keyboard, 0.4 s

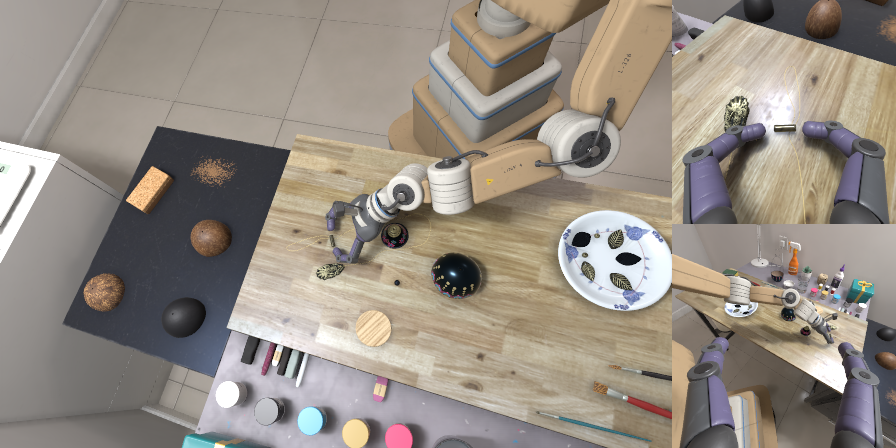R 37 479 612, 18 52 -84, -98 -2 -22, 126, tips 0 -74 146, 0 74 147. L -155 829 277, -72 67 -16, -22 0 98, 38, tips 0 28 130, 0 -27 131. Camera 839, -16 92 35, 99 17 0

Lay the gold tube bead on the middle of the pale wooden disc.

R> w1 L> a1 f12 x1
